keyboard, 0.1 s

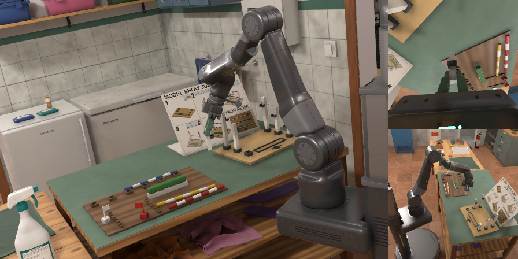R -43 600 1829, -42 91 -5, 10 -1 -100, 15. Base. Camera 763, -5 30 95, 99 16 0

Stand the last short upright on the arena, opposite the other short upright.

> d21 f2 w9 q4 x15
